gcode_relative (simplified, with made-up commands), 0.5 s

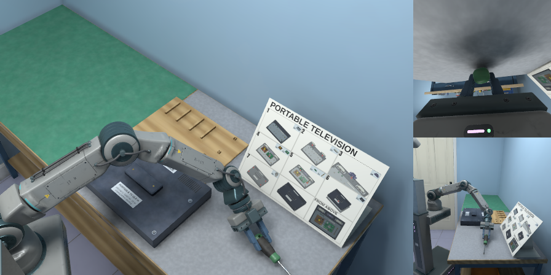R -89 -700 33, -73 -28 -63, 36 -93 1, 32. Base. Camera -691 -348 1286, 63 -19 -75, -29 -96 -1

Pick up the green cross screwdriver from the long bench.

G91 G1 X18.6 Y16.5 Z114.8 A0.7 B-23.0 C-3.9 S0.0
